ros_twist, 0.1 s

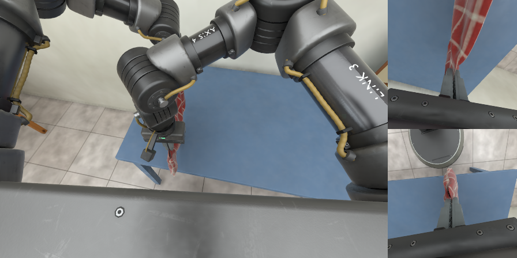R 319 94 224, 0 -1 -100, 1 100 -1, 2. L 600 95 220, 26 0 -97, 1 100 0, 2. Base. Head 3 60. Camera 117 4 696, 50 3 -87, 5 -100 0

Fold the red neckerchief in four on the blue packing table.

right_twist: {linear: {x: 0.005, y: 0.063, z: -0.009}, angular: {x: -0.01, y: 0.00, z: -0.29}}
right_gripper: {position: 0.000}
left_twist: {linear: {x: -0.005, y: -0.031, z: -0.001}, angular: {x: 0.02, y: -0.08, z: -0.33}}
left_gripper: {position: 0.000}
cmd_vel: {linear: {x: 0.000, y: 0.000}, angular: {z: 0.00}}
head: {pan: 0.00, tilt: 0.00}
